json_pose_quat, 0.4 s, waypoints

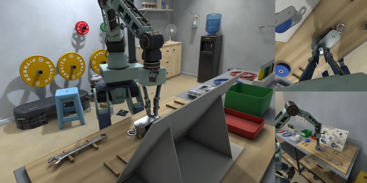R 556 18 89, 0 -1 -100, -8 -100 0, 16. Base. Camera 1168 -242 424, -89 29 -35, 32 95 -4
{"arm": {"position": [0.556, 0.018, 0.089], "rotation": [0.003, 0.999, -0.041, 0.002], "gripper": 0.016}, "base": [0.000, 0.000, 0.000]}

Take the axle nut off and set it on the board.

{"arm": {"position": [0.556, 0.018, 0.097], "rotation": [0.003, 1.000, 0.027, 0.001], "gripper": 0.000}}
